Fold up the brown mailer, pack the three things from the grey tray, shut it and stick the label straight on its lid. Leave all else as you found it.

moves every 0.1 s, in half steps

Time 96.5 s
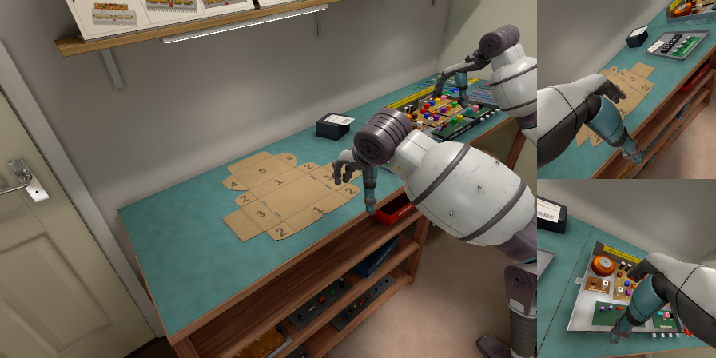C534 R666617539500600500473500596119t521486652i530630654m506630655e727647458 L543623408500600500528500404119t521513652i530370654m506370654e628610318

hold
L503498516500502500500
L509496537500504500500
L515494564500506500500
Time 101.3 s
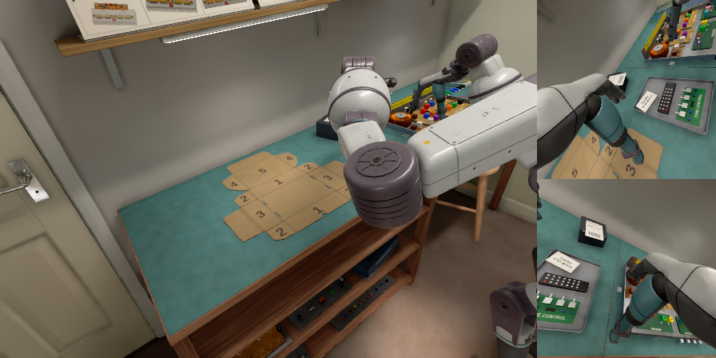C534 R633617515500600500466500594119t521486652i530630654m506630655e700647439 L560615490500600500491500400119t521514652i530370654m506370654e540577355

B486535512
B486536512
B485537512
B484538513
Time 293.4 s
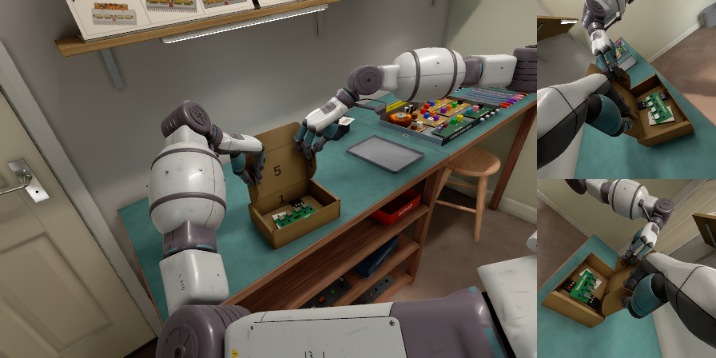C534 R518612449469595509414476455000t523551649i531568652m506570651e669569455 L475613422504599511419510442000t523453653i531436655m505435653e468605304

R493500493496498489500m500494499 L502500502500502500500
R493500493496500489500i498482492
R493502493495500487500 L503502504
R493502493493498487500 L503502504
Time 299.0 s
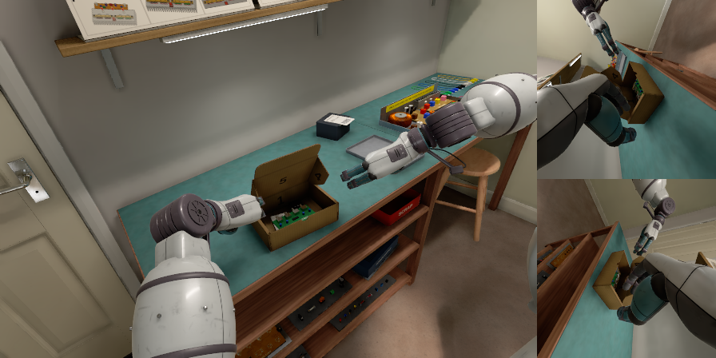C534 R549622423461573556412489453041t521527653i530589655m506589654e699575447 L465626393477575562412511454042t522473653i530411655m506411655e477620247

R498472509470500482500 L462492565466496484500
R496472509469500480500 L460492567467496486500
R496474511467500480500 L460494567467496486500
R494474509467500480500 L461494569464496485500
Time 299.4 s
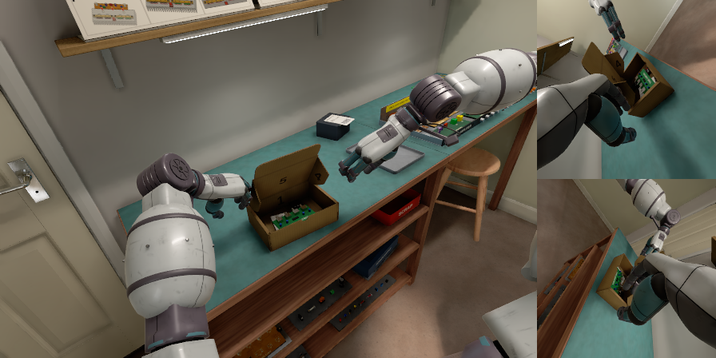C534 R549616424474590536411492455042t521527653i530589655m506589654e695564450 L457625408486591539414509449042t522473653i530411655m506411655e470615274

R496472509467500480500 L463496569464496485500
R496474509470500484500 L482496573467496486500
R497480507475500487500 L513500577469496490500
R498488502484500491500 L547504580472496493500
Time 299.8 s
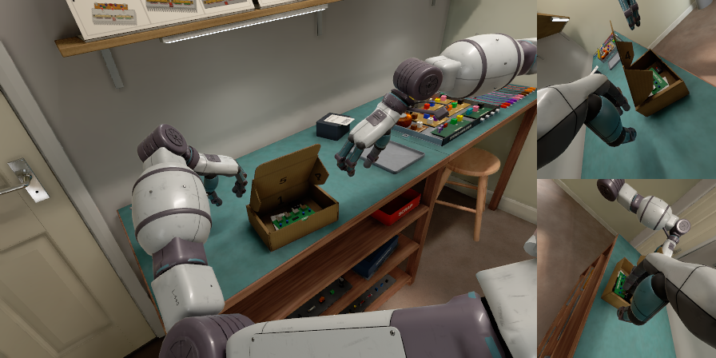C534 R548611424485597517410494457042t521527653i530589655m506589654e691559452 L456625422496599516416505446042t522473653i530411655m506411655e468607301

R500494502493500495500e495490503 L569506580474496495500
L571506571477498496500
L559506558483498497500
L536504536489498498500
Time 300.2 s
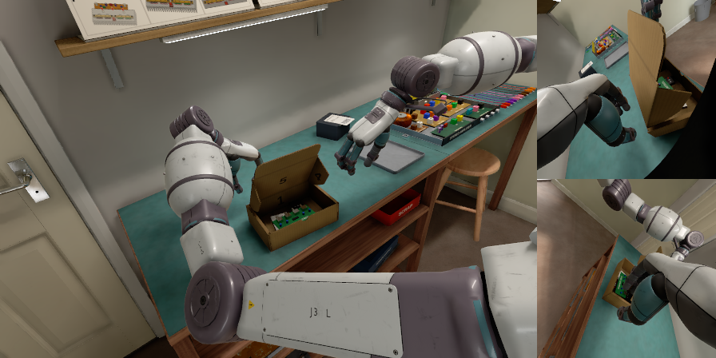C534 R549611425486598516410494457042t521527653i530589655m506589654e690557452 L470626436499600500417499444042t522473653i530411655m506411655e473604321

L515504515
hold
hold
hold
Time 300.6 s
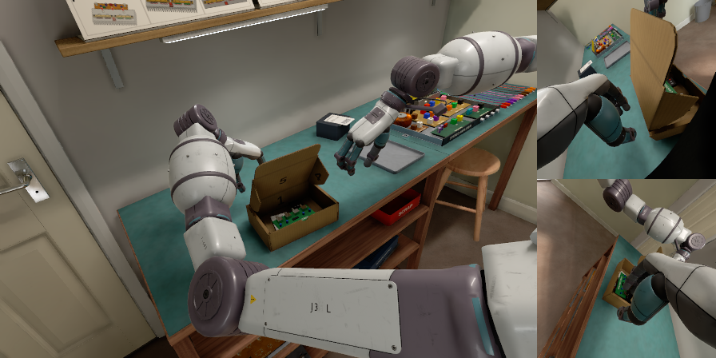C534 R548611424486598516410494457042t521527653i530589655m506589654e690558452 L470627437499600499417499444042t522473653i530411655m506411655e474603324

R495490513493500495500 L506502501500500498500
R485478527486500491500 L513504504498500498500
R476462544479498486500 L520506506496500499500
R470454553474496483500 L524506507495500497500
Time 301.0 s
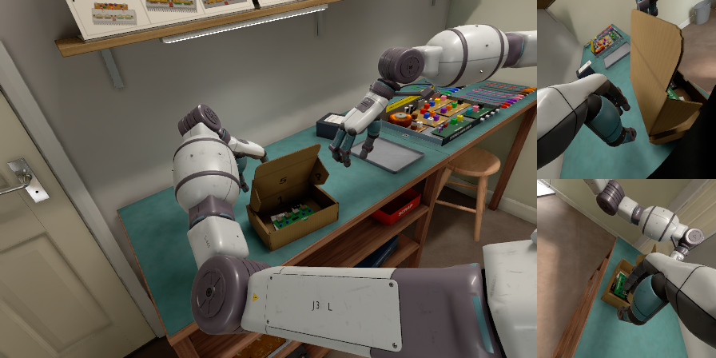C534 R546606430494600505410496457042t521527653i530589655m506589654e686556454 L474627437500600497417498444042t522473653i530411655m506411655e475604325

R469450557470498482500 L526506507495500497500
R468450555469498480500e429484512 L528508507495500497500
R466450556469498480500e425484511 L528508507495500497500
R464452552472498481500e416486509 L528506507495500497500
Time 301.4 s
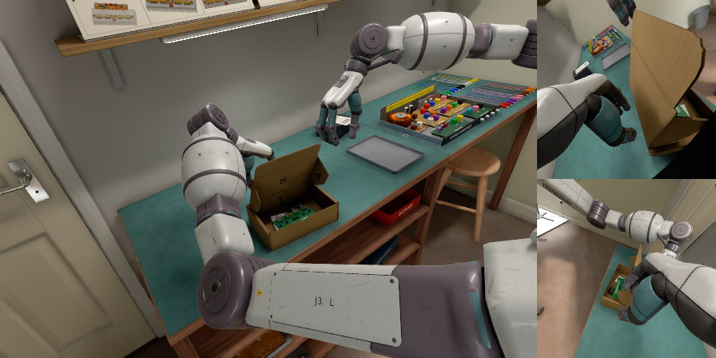C534 R540596440506599485410499455042t521527653i530589655m506589654e671554456 L479628439502600494417498444042t522473653i530411655m506411655e477605327

R454464534472498483500e409494506 L526508507495500497500
R439470510474498485500e405494503 L526504507495500497500
R425486480479498486500e396500499 L526508505493500497500
R414492460481500487500e401502493 L526506507495500497500
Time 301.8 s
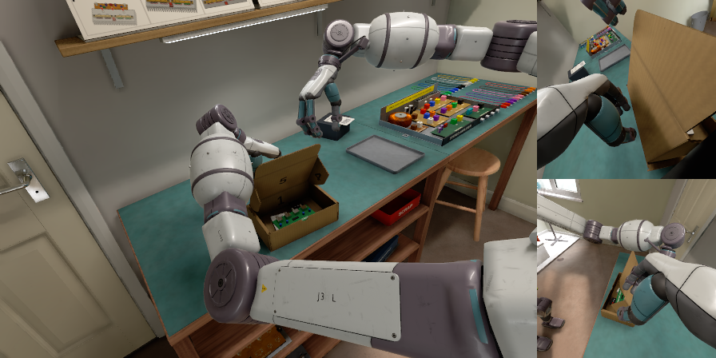C534 R526589440519592465411500454042t521527653i530589655m506589654e651553457 L485630440504599490417497444042t522473653i530411655m506411655e479606329

R412496450482500489500e402504489 L526504507495500497500
R419502451482500491500e409512486 L526512505
R449504461489500494500 L515512505498500498500
R484508471 L507516503
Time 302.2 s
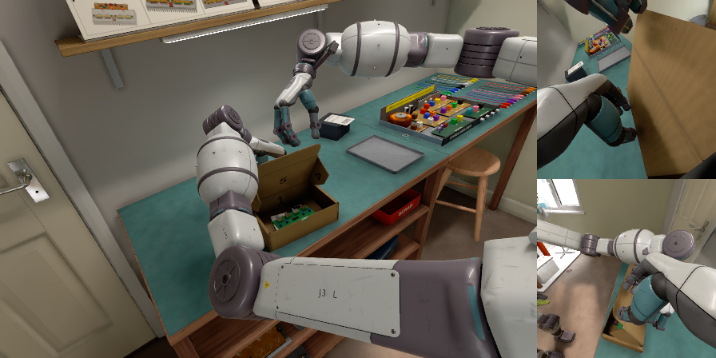C534 R513589431524586455411501454042t521527653i530589655m506589654e633554454 L489632441506599487417498444042t522473653i530411655m506411655e481607331

R504510481 L504520499
R507508486 L502518500
R503504493 L500516500
L500516500
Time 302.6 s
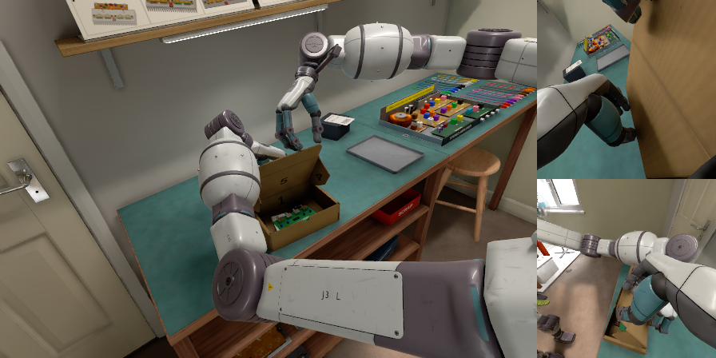C534 R514590428524586456411501454042t521527653i530589655m506589654e634556454 L490635441506599487417498444041t522473653i530411654m506411655e481608331

hold
hold
R500502502
hold
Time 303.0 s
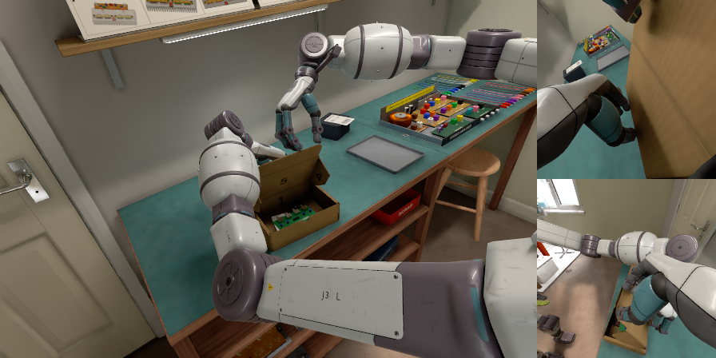C534 R514590428523586455411500454042t521527653i530589655m506589654e634556454 L490635441506599488417498444041t522473653i530411654m506411655e482608331

L498510498
Li501499501
Lt499500501
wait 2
Ri500501500 Li500499500
Lt499501500
hold
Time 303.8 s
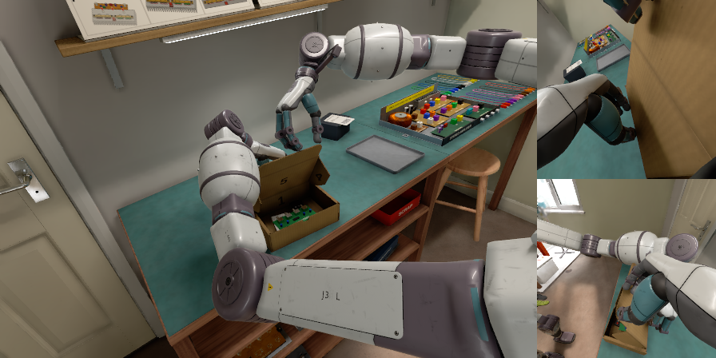C534 R514591428524586455411501454042t521527653i530589655m506589654e634556454 L489635441506599487417498444041t522473654i530411655m506411655e481608331

R501504496502500502500
R507510484505500503500 L500514500
R514518471509500504500
R522524459513500505500e538498507 L500516498
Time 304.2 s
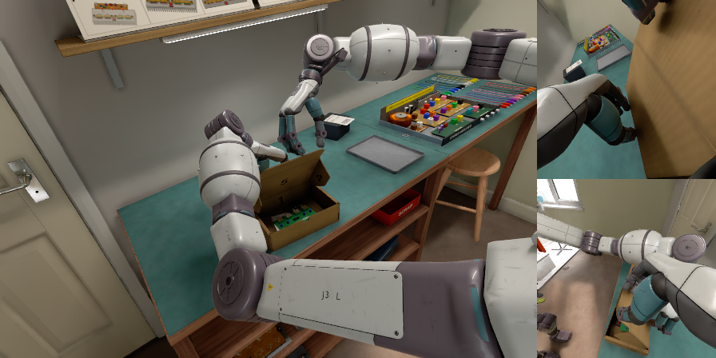C534 R516593424521589460411500454042t521527653i530589654m506589654e637556455 L490635441506599487417498444041t522473654i530411655m506411655e482608331

R525530452516500507500e544494507 Lt499501499
R525534450516500509500i500499500e542494506
R522536455516500509500i500499500
R520538457514500507500 Lt499501500
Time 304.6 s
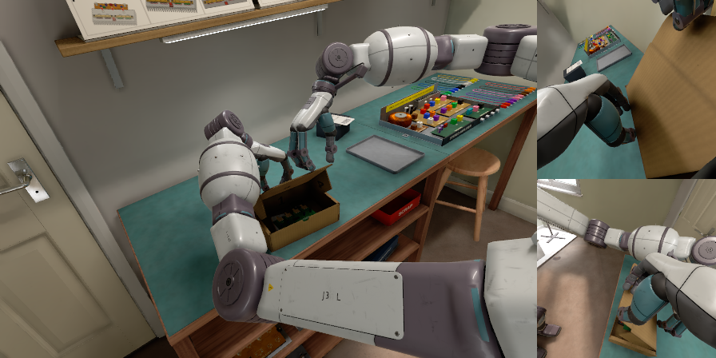C534 R521600414515594471411501454042t521527653i530589654m506589654e646555456 L490635441507599488417499444042t521474653i530411654m506411655e482608331

R521544461511500506500
R519544464507500505500
R514542471
R510536478e508508500 Lt499500501i500498501
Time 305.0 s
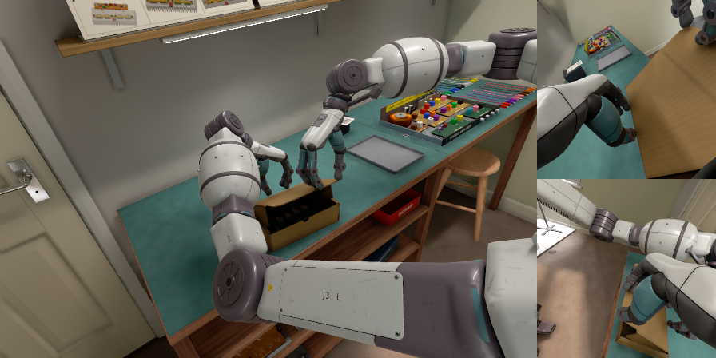C534 R525609407513596475411500454042t521527653i530589655m506589654e651558456 L490635441507599488417499444042t521474653i530411654m506411655e482608331

R505522487t501500500e506502501
R501510494 L498516498
hold
Li500498500
R498502502t501501500
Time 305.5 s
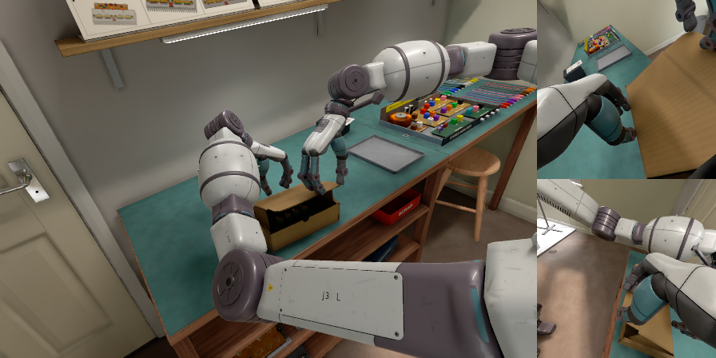C534 R525611406513596475411500454042t521526653i530589655m506589654e651558456 L489635441506599488417498444041t521473653i530411655m506411655e481608331

R502510498504500501500
R504524491511500506500
R509542484518500511500t501501500
R514560479525500513500
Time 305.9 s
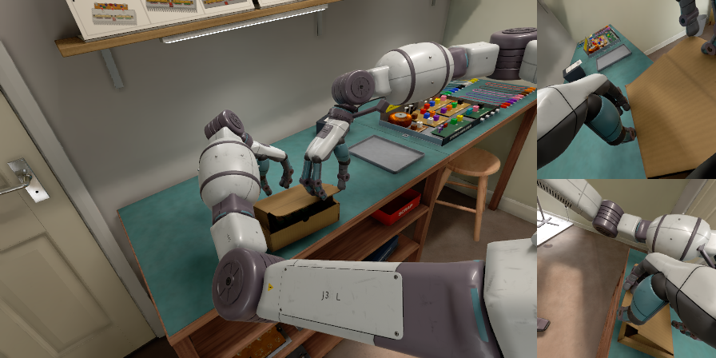C534 R526615404509598483411500454042t522527653i530589655m506589654e653558456 L489635441506599487417498444041t521473653i530411654m506411655e481608331

R516572476529502514500e518498500 Lt498502500
R512574479532500516500
R507574484530500516500t500499500
R506576489525500513500 Lt499502500
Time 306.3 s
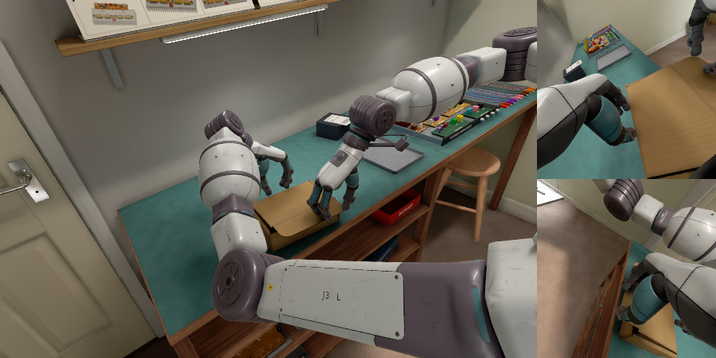C534 R529630400498600505411501455041t522527653i530589655m506589654e656560456 L489635441506599487417498444041t521473653i530411654m506411655e482608331

R503576493518500511500t499499500e502536498
R501576496514500507500
R502572500
R500562502502500500500m500502502 Li500498501
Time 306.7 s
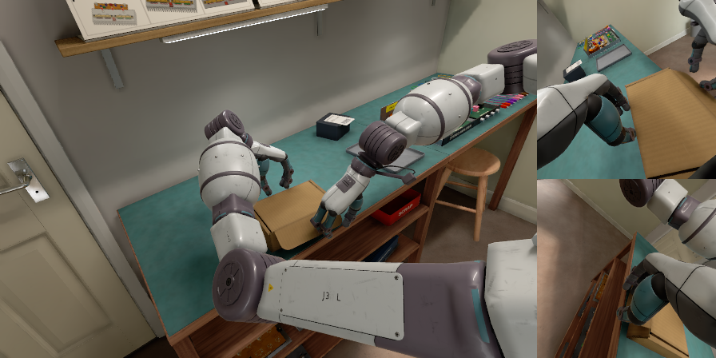C534 R529644399492599515411500455041t522527653i530589655m506587653e656568456 L490635441506599488417498444041t521473653i530411654m506411655e481608331

R495536507m500503502
R493510514m500504503
R489484518
R488468523
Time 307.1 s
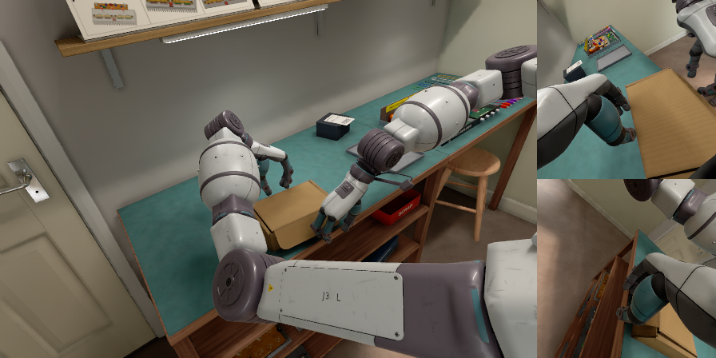C534 R529647400492599515411500454042t521527653i530589655m507589655e656570455 L490635441506599488417498444041t521473653i530411655m506411655e481608331

R488458523495500497500e497462505
R488454523491500496500e497458505
R486452523489502494500m499502500
R487454525486502491500 Li501497501
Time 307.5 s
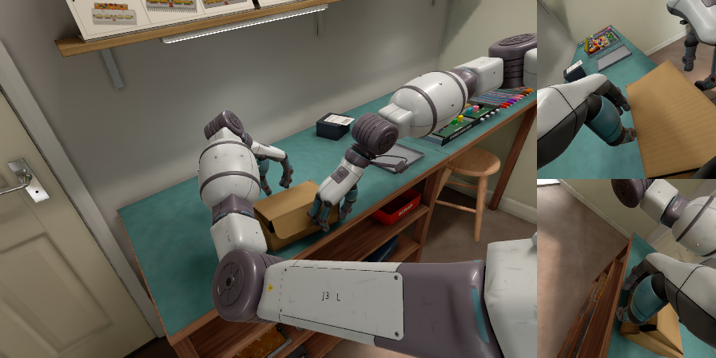C534 R527638404495599510411500454042t521527653i530589655m507590655e655562456 L489635441506599488417498444041t521473653i529411655m506411655e481608331

R484462530482502489500
R479478539477502488500m498501500 Lt500502500
R481496536480500492500
R486512523489500496500m499500499 Li501497500
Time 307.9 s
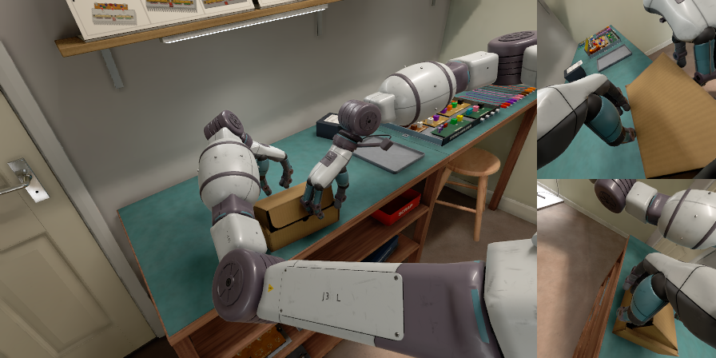C534 R524633409502600497411500454042t521527653i530589655m505590655e653562456 L489635441507599488418499443041t521473653i530411655m506411655e481608331

R494518509e494504499
hold
hold
hold
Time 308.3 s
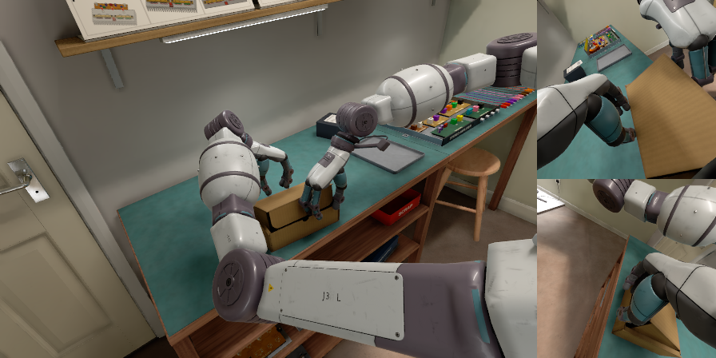C534 R524635409502600495411499454042t521527653i530589655m506589653e653562456 L489635441506599488417498444042t521473653i530410654m506411655e481608331

R499508506m499501501 L500512500
R499510506 L500504498t500502501i500498501
Rm499502502 L502480489503502504500
R499510506m499502502 L506454478507502505500t500500501e480492473
L503448456509502504500t501499500e472496453
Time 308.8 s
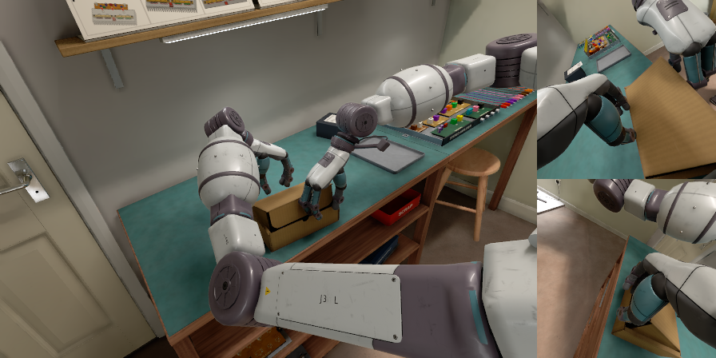C534 R524635410501600495411499454041t521527653i530589655m506588653e653562456 L490631439504599490417498444045t521475654i530408655m506411655e480608328

R500510502m499503503 L496462438507500505500t501498500i500502500
L491478426507500503500i500502499
R498510502501502496500m500503503 L489478427507500503500
R500510502506502499500 L491478426507502503500
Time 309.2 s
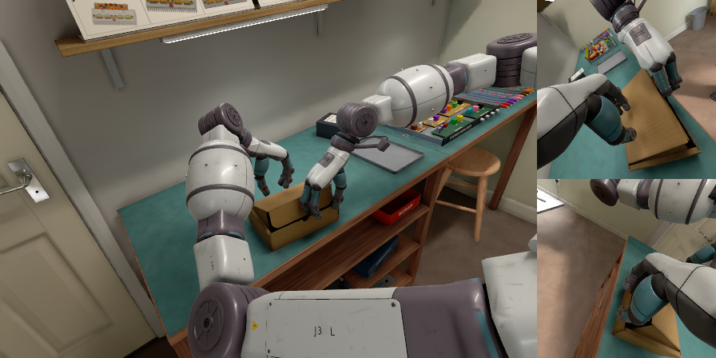C534 R523635409501600496411499454041t521527653i530589655m505587654e653562456 L489624425500600496417498444042t521473654i530411654m506411655e474610314

R504512499513502504500m500505503 L492480432507502503500
R505512497522502508500 L497496454
R505512495529502511500m499506502 L500512478
R503512495526502509500 L502522491
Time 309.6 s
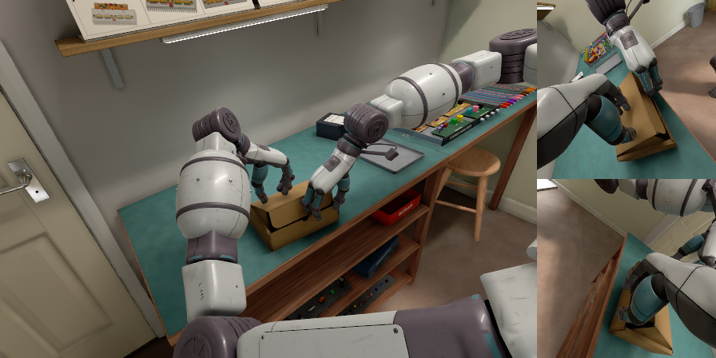C534 R524635409494599511411499455041t521527653i530589655m506588655e655560456 L488622415499600500417499444042t522473654i530411654m506411655e471612303

R502510498520500506500 L503522495
R498506500511500504500m500506502 L503520493
L501516494
L500510498i500500501
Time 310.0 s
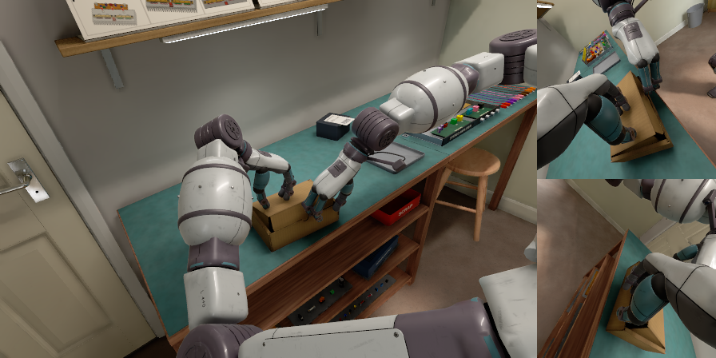C534 R524636409489597520411499455042t521527653i530589655m506589655e655561456 L489626414499600499417499444042t522473654i530411654m506411655e472613301

hold
L500504500
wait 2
R498502502 L498504500
R500500502m499506501 L498508498i500499500
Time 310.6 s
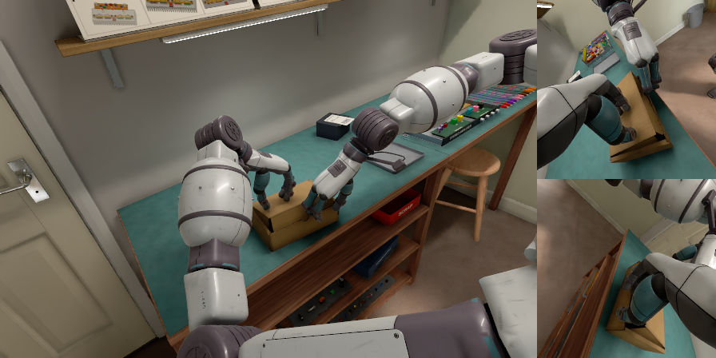C534 R524636409489597520411500455042t521527653i530589655m506589655e655560456 L489626413499600499417499444041t522473654i530411655m506411655e472613300

R500498500502498500500 L497510496
R505492497 L497514495
R529476492497508505500e537492501 L499520494
R557464491489518508500m501497499 L502528491
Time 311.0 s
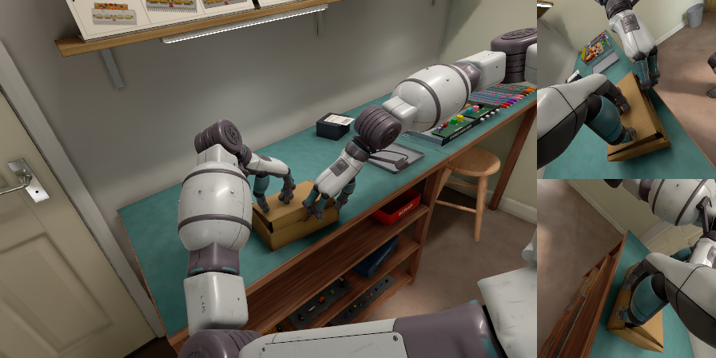C534 R526634408488597520410499456045t521527653i530589655m505594656e658559457 L489629413500600499417499444042t522473654i530410655m506411655e472614299

R575464507488522511500m501495499 L506530491i500501499
R579472529488522511500 L507530493
R577480540487522509500e619500482 L504526497
R573482540487520509500 L500522498t500500499
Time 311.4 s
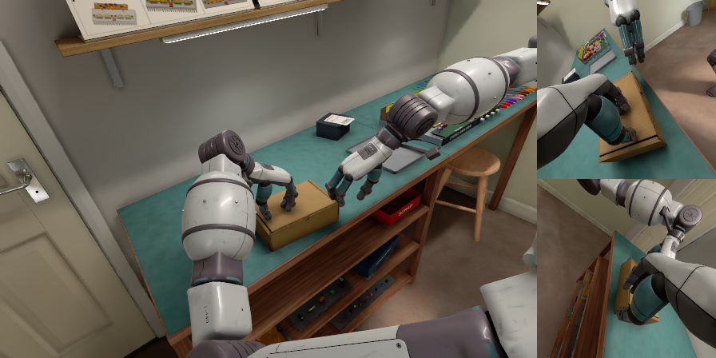C534 R542627412484598514405488472042t521527653i530589655m506590655e682561454 L490634411499600499417499444042t521473654i530411654m506412655e473617296

R560484533489516508500 L500512498
R546488523491512506500 Lm499499500
R523494514
L498506500
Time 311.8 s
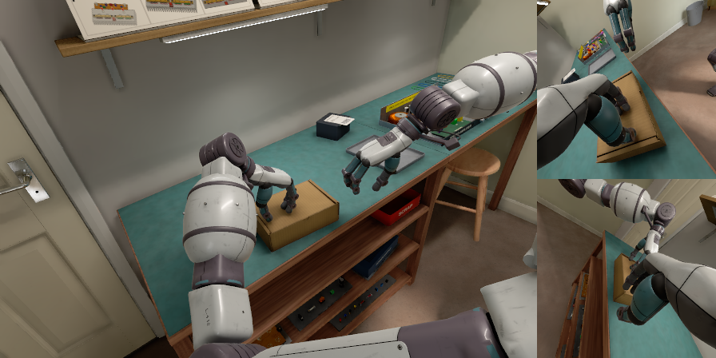C534 R552624417480597509403482481042t521526653i530589655m506590655e697561450 L490635411499600500417499444042t521473653i530411654m505412654e473617296

R498502500500502500500 Li500500501m500498501
L498506500
hold
Ri500501500
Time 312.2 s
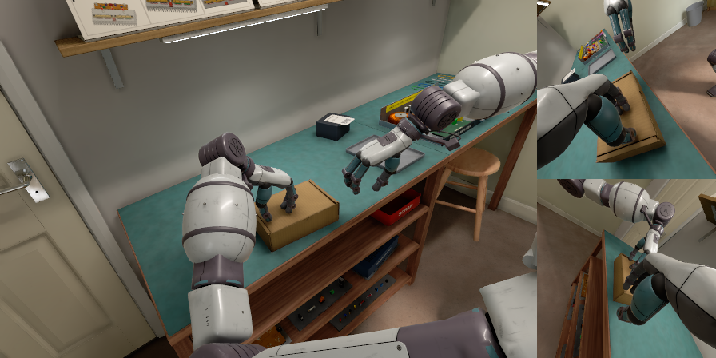C534 R552624417480597510403482482042t521526653i530589655m506590655e698561450 L490635411500600500417499444042t521473653i530411655m506411654e473617296

Rt500496501i499506501m500495497
Rt500484502i497519502m501479484
Rt500470501i494528501m502468462
Rt500467498i493533497m502471452
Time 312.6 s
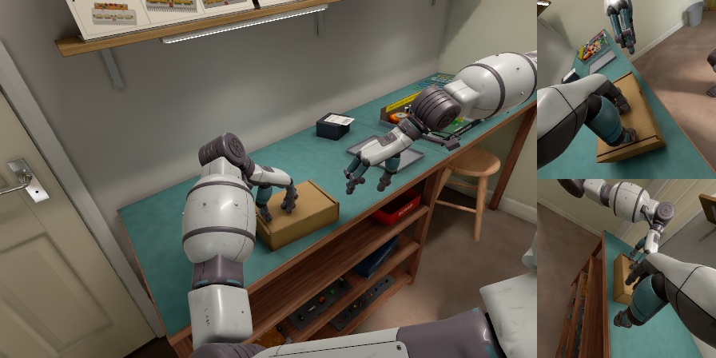C534 R552624417480597510403482482061t521505655i526613657m507562628e698561450 L490635411500600500417500444042t521473653i530411655m506411654e473617296

Rt500474497m502486461
Rm501497476 Lm501498502
Rm500499489
Rt500498500m500500494
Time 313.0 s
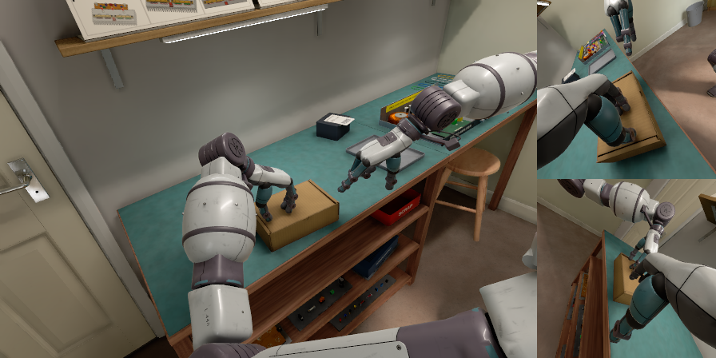C534 R552624417480597510403482482084t521487652i522629653m508554595e698561450 L490635411500600500417500444042t521473653i530411655m506412655e473617296

Lm500497501
Li500500499
R501500504t500507502i499493502 L498506500
R506500521500504502500t500510502i499490502 L494490501491502498500
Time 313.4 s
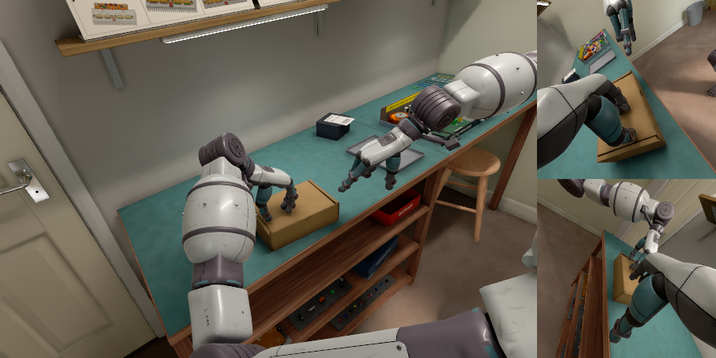C534 R552624417480597510403482482084t521487652i522628653m508554593e698561450 L490635411499600500417499444042t521473653i530411654m506411654e473617296

R515498544499510506500t500513501i499487501 L488474502483504495500m500497501
R524498571498518511500t500512500i500488500 L475460509476504493500m500499500
R535498591498522513500t500510499i500490499e568496472 L460458516470506492500m500501499
R536498599499524515500t500509500i500491500 L443472522467508490500m500502499e483428579
